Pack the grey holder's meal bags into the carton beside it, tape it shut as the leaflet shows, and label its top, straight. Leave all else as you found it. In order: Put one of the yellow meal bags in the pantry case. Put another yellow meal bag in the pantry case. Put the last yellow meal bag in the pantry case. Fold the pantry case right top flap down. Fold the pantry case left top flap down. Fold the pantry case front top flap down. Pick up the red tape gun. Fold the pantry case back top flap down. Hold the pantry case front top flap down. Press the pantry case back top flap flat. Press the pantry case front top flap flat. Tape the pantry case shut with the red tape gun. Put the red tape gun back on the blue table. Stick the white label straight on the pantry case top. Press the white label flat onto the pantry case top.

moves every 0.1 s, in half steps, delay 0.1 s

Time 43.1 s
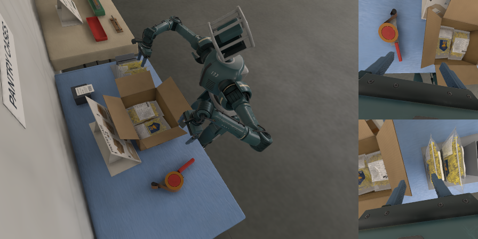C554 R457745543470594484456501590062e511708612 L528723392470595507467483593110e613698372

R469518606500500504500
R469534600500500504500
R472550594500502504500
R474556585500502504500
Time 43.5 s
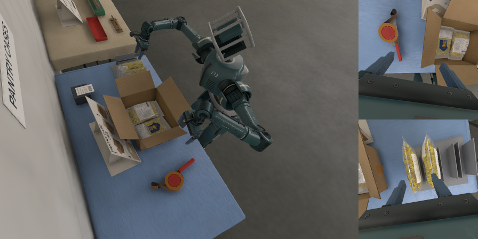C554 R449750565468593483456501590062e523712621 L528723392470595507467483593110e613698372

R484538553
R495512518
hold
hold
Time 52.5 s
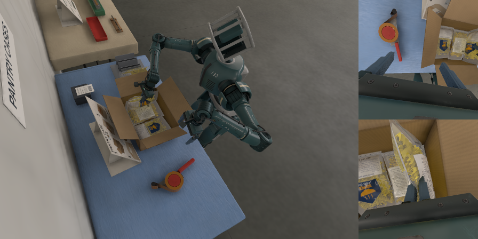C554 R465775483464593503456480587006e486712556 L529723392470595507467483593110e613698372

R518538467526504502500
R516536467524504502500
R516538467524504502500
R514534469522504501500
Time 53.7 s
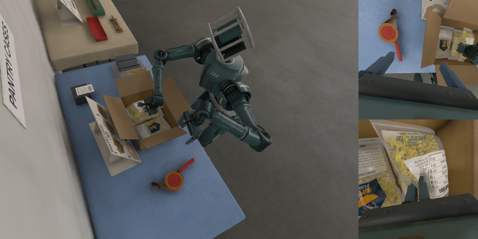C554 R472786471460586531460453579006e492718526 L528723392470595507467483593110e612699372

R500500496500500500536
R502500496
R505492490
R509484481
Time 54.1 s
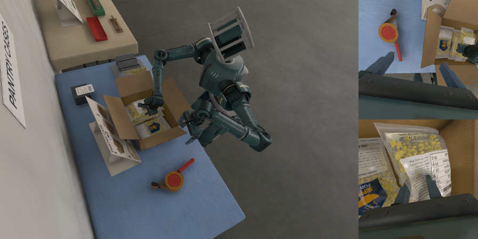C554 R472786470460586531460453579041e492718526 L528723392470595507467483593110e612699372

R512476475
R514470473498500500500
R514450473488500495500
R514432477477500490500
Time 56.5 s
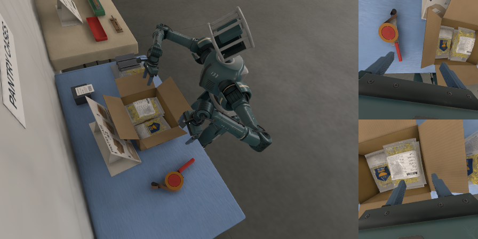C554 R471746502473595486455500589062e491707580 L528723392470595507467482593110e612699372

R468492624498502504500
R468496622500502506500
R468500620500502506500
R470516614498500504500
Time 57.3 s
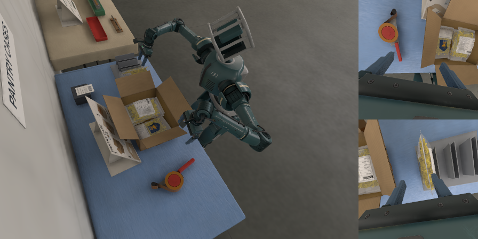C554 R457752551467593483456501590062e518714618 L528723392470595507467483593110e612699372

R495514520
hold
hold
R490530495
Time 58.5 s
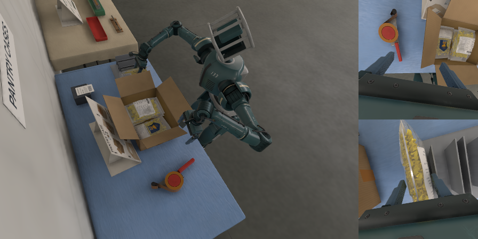C554 R447781552466593483457501590062e516719617 L528723392470595507467483593110e612699372

hold
R500500500
hold
R500500500500500500460
R500500500500500500460
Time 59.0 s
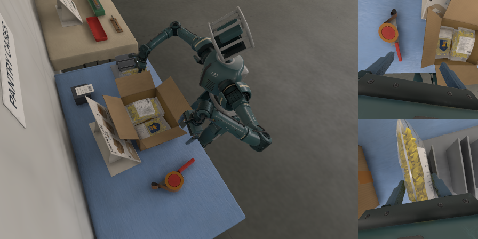C554 R446783552466593483457501590062e515720616 L528723392470595507467483593110e612699372

R500500500500500500460
R500500500500500500490
R500500500500500500490
R500500500500500500490
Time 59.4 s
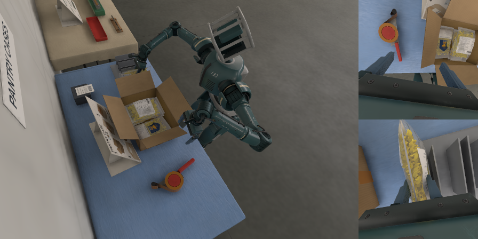C554 R446784552466593483457501590034e515720616 L528723392470595507467483593110e612699372

R500500500500500500490
R500500500500500500490
R500500500500500500490
R500500498500500500490
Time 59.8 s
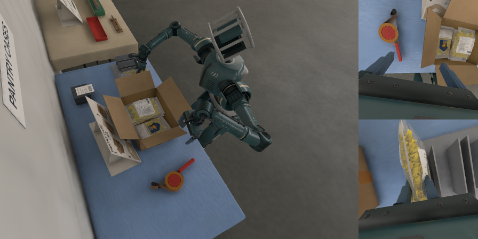C554 R446784552466593483457501590025e515720616 L528723392470595507467483593110e612699372

R500500498500500500490
R500498500
hold
hold
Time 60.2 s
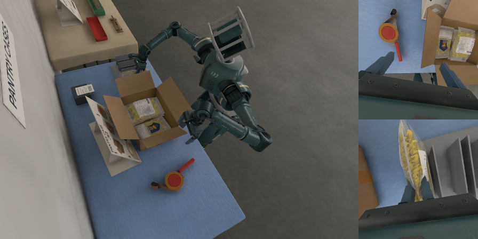C554 R446784551466593483457501590015e515720615 L528723392470595507467483593110e612699372

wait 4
R500490500500500500496
R500480500
R500472500500500500505
R502464500
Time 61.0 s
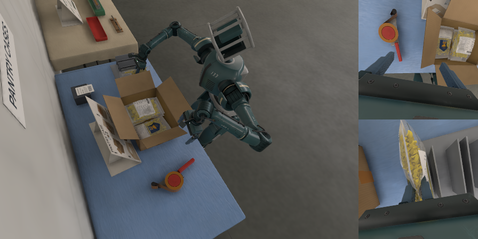C554 R446782552467593483457501590014e515720616 L528723392470595507467483593110e612699372

R502436500500500500505
R502410500
R502396500500498500505
R504396502
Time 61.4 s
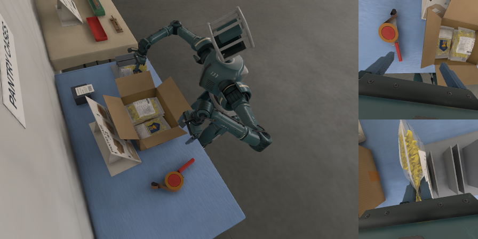C554 R446769552467593483457501590011e516717616 L528723392470595507467483593110e612699372

R506394502500500500505e500474498
R508388503e496470496
R510384503498500500500
R512390499
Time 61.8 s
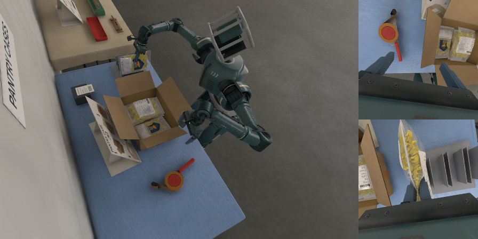C554 R447746552466593483457501590009e515712616 L528723392470595507467483593110e612699372

R515404483500500500505
R520424463500500500500
R526448438
R530470414
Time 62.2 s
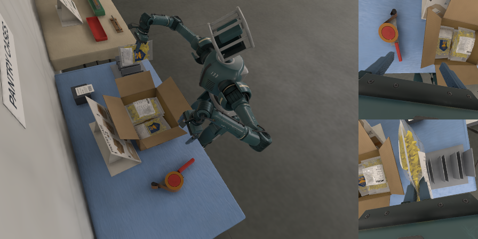C554 R451726549467593483457501590008e511707612 L528723392470595507467483593110e612699372

R533488396500498498500e457474449
R535498388
R538500386
R538500386500500500500
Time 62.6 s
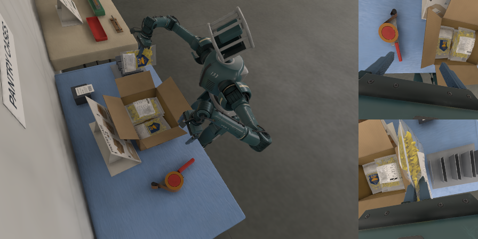C554 R458722528467593483456501590008e503702601 L528723392470595507467483593110e612699372

R536498386
R536498386500498498500e464474413
R536498386500498498505e470472408
R538498386e474476402
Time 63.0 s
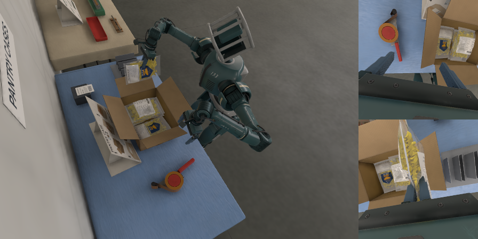C554 R466723503468593483456501590007e494697583 L528723392470595507467483593110e612699372

R538500386e481480397
R536500386500498500500e489482395
R538498386e497482392
R538498384e505484390
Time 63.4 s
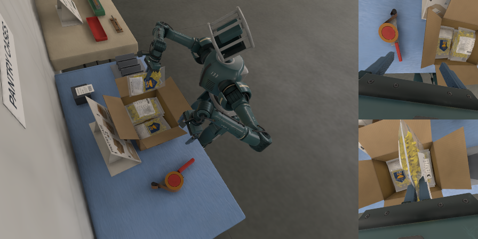C554 R475723479469594484455500590007e490693560 L528723392470595507467483593110e612699372

R538498384500500500500e515484389
R536500386e523488389
R535500388e531492394
R535506394500498500500e537500398
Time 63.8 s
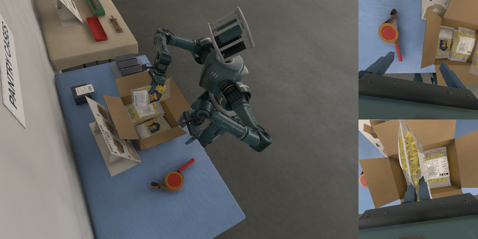C554 R483723454469594485455500590007e493689536 L528723392470595507467483593110e612699372

R530520410e536506416
R525538425e528516434
R520556443e519524453
R517564461
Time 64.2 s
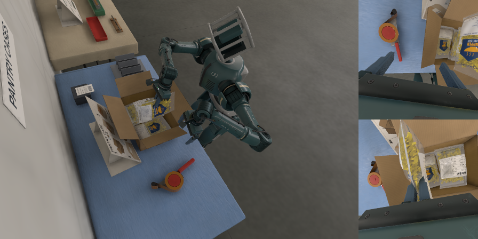C554 R491728434469594485455500589007e501691516 L528723392470595507467483593110e612699372

R511544479
hold
R500498500
hold
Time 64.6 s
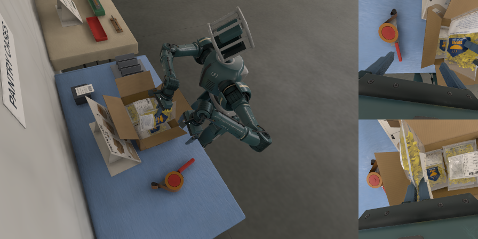C554 R493737429469594484455500589006e503695512 L528723392470595507467483593110e612699372

hold
hold
hold
hold
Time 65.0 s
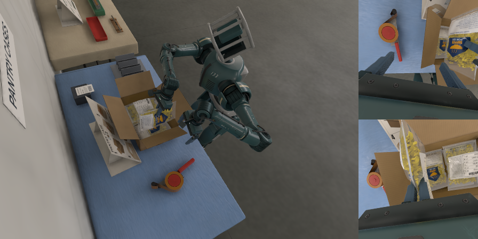C554 R493737429469594484455500589006e503695512 L528723392470595507467483593110e612699372

hold
hold
hold
R500540502
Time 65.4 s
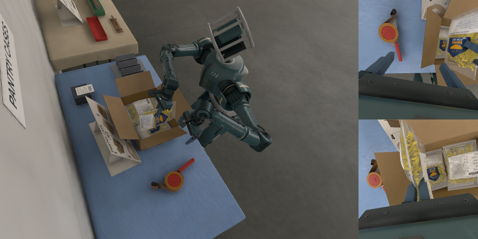C554 R493737429469594484455500589006e503695512 L528723392470595507467483593110e612699372

R500582502
R500604500
R500598500e490546501
R500598500e494544498
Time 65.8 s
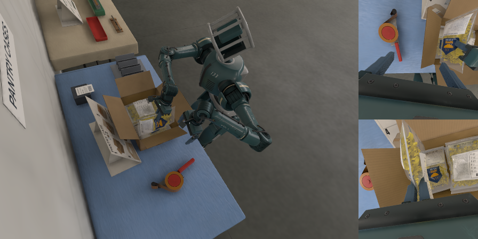C554 R493752429469594484454500589006e501703512 L528723392470595507467483593110e612699372

R500590502498500498500e494546502
R495568510488500493500e480540527
R491542519477500486500
R488528529473500482500
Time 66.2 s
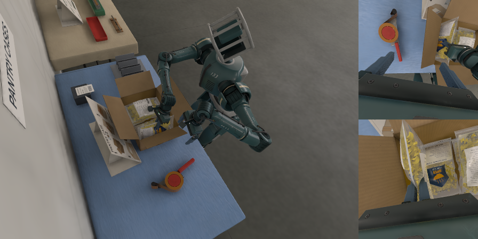C554 R493771429471594481454504589006e498713514 L528723392470595507467483593110e612699372

R486528535475500480505
R484530537479498481500
R483534541481498481500
R483534539483498481500
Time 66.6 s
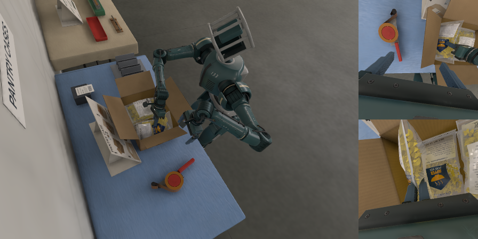C554 R489777436485592464456526586006e490720531 L528723392470595507467483593110e612699372

R484534537485496483500
R484536535485496483500
R482534533487496485500
R489520521493498491500
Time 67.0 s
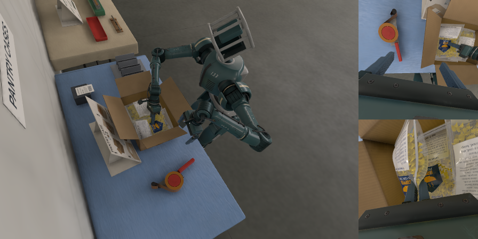C554 R486784444498588452459543581006e488729546 L528723392470595507467483593110e612699372

R495508508
hold
hold
hold
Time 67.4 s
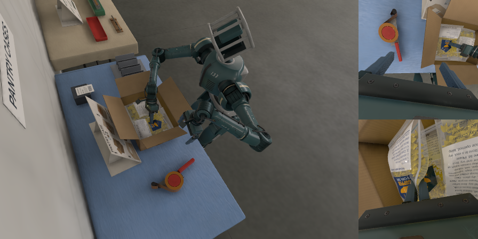C554 R484786447502586449460548578005e488732550 L528723392470595507467483593110e612699372

hold
R500500502502500500540
R498500502502500500540
R498500504500500500537
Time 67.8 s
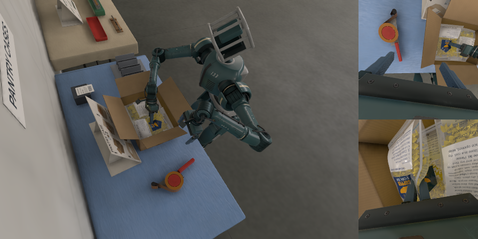C554 R484786447502586449460547579013e488732550 L528723392470595507467483593110e612699372

R498496504
R495490510e497488510
R491482517
R488478525
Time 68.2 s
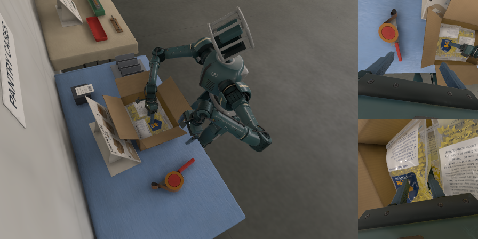C554 R483785448502586449461547579050e488731551 L528723392470595507467483593110e612699372

R488472529502500500500
R490452527512500507500
R492430524521500511500
R494420524527500514500
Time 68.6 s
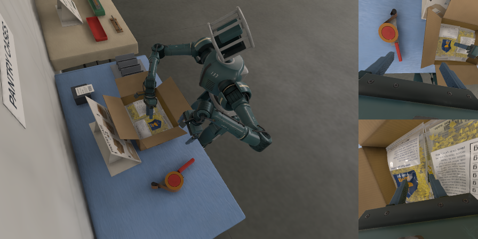C554 R481778454500588452460544580050e487727556 L528723392470595507467483593110e612699372

R498418528529500516500e497422478 Le502500500
R500420536531500516500e501420482
R505422542531500516500
R507426545529500516500
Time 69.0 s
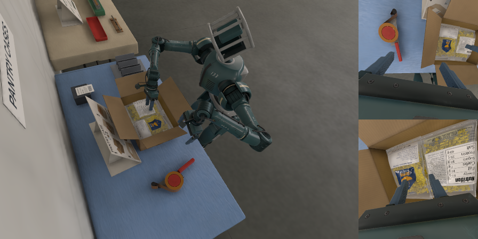C554 R480761460489595471456521587050e487711552 L528723392470595507467483593110e612699372

R507434543527500514500
R504460528517500509500
R501486510
hold
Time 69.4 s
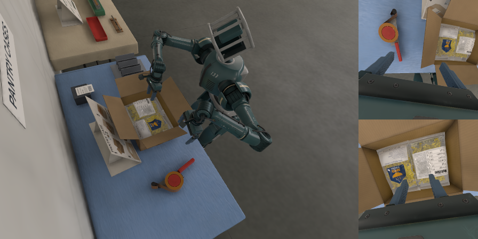C554 R481748469478597488455501589050e488700551 L528723392470595507467483593110e612699372

hold
hold
hold
R500502498
R500504498
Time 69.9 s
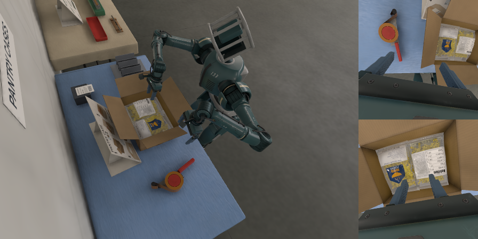C554 R481747469478597489455500589050e488699550 L528723392470595507467483593110e612699372

hold
hold
hold
B501498502
B505492506
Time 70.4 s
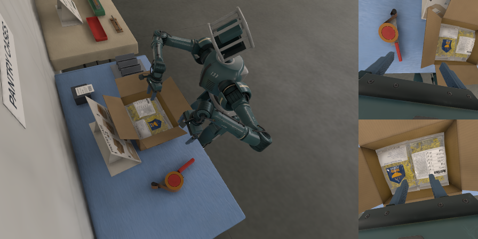C554 R481748469478597489455500589050e488700550 L528723392470595507467483593110e612699372

B510484512
B514477518
B517472522
B519470523
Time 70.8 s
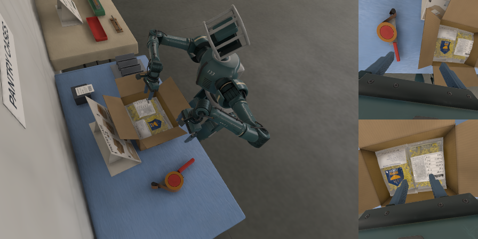C554 R475748469479597488451500587050e481700551 L526723395470595506463483591110e611699377

B519471523
B517473522
B514478518
B509486511
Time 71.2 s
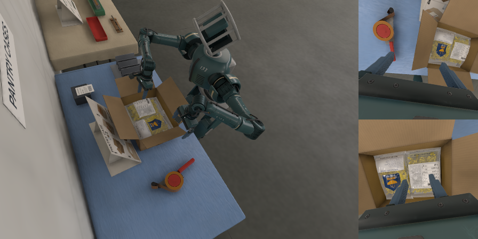C554 R466748470480597486445500584050e467700552 L522723400469595504457483589110e608699388

B504494505
hold
hold
hold
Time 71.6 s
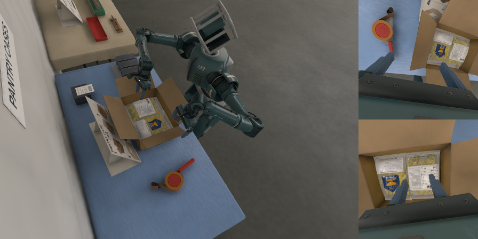C554 R465748470480597486444500583050e462700552 L521723400469595503456483588110e607699391

hold
R480500539500500500460 L498516502514502501500
R463500578500500500460 L495532503526504501500
R453500597500500500460 L493540505532506502500
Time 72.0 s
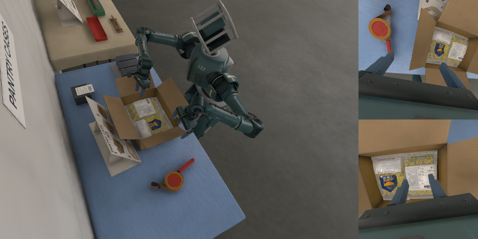C554 R462748476480597486444500583043e462700555 L521725400469595510457476587110e607700391

R456500593500500500461 L493538505532506502500
R456500593e508506597 L495538503532506502500
R458500594e515504594 L495536505530506502500
R455500595e520506589 L493538505531506500500
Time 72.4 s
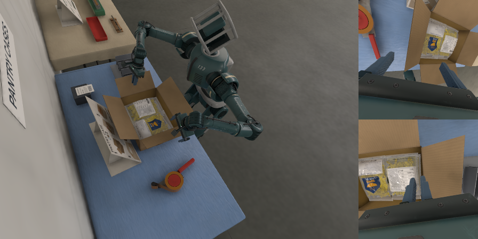C554 R452748496480597485444501583007e461702576 L520733401468589534461455581110e609704390

R456500593 L493538503533506500500
R456502591 L495536503532506502500
R459502586500500500500 L495532503530504502500
R466502569494502497500 L496520501518502501500
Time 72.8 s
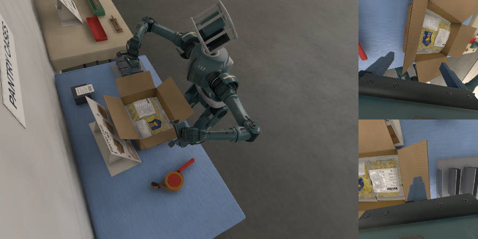C554 R442748516480597486444501583000e465705595 L518741402469577555466437569110e608707390

R472506552487502491500
R480510531480504486500
R485510513475504481500
R489510504471504480500
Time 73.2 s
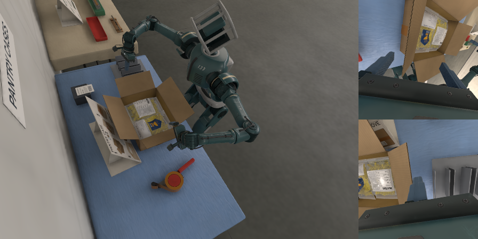C554 R436749525488596475446515583000e471709607 L518743402469574560467433566110e607708389

R489510502471504480500
R491510502471504480500
R491508502471504480500
R489508502471506480500
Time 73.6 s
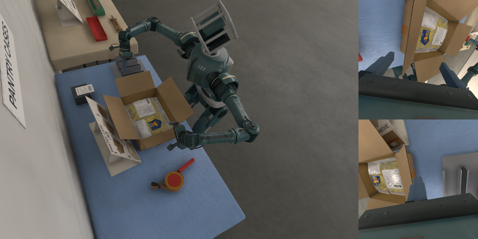C554 R434752526502589455453540579000e474713612 L518743402469574559466433566110e607708389

R489508502471506480500
R489508504471504482500e510508514
R491508504473504483500
R493504503482504488500
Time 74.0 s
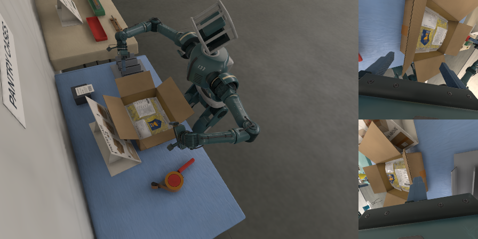C554 R432753526512577437463562569000e476716615 L518742402469574559467433566110e607708389

hold
hold
hold
R500500500
R503504496 L499504504
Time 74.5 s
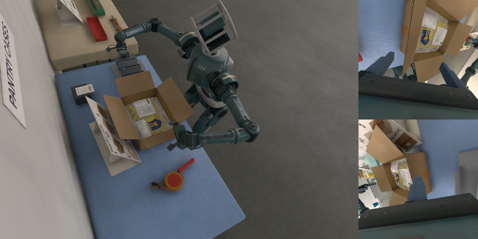C554 R432754526514573433467567566000e477717616 L518743402469574559466433566110e607707389

R515526476 L496526520
R527546454 L491548535
R528540448 L487552538
R525518452 L485540536
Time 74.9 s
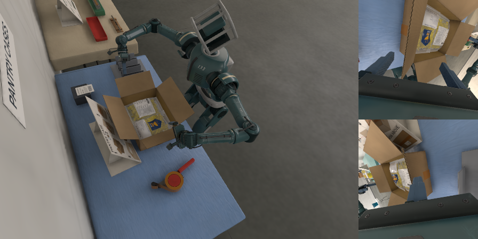C554 R435759521514573433467567566000e476719615 L517748406469574559466433566110e607708389

R520490457 L486506530498500500500
R517470465 L487474526
R517464465 L487460528496500499500e488480500
R517468465 L486464532496500497500e482474501
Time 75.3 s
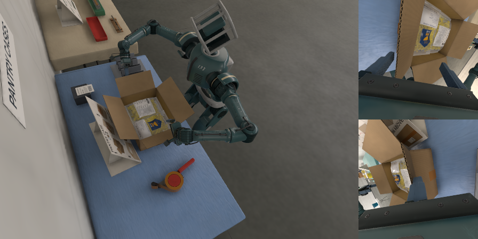C554 R440758512514573433467567566000e474719612 L514750413470575559466434567110e605708389

R520474461 L483468537496500497500
R520478459 L480472539
R520484457e484488477 L480476541498500500500
R520488457e484488477 L480480543496500499500
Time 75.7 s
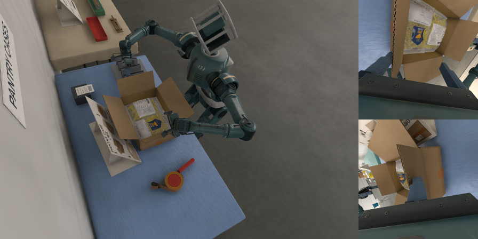C554 R444753504514573433467567567000e471717608 L510743420471577557465436569110e601703389

R518494459 L477488546493500497500
R518498459 L476494548491500494500
R520502459 L476500548487500493500
R520504459 L476504550485500493500
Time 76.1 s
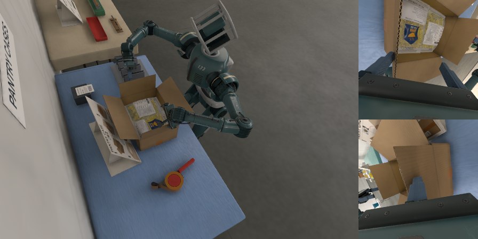C554 R448751495514573433467567566000e468716602 L505740430474581552463442572110e593697389

R518510461 L476508550483500493500
R517512463 L476512550483502493500
R517518465 L476518550481502492500e434456524
R517522465 L474524550481500492500e431456530
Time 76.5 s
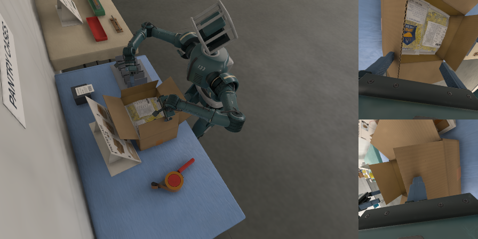C554 R452753487514573433466567567000e465716596 L500742441479589541460454579110e581690391

R516526468 L476530548483500491500e430462534
R514530470 L477534546483500491500
R511534474 L480540543481500492500
R510536478 L482544541483500493500
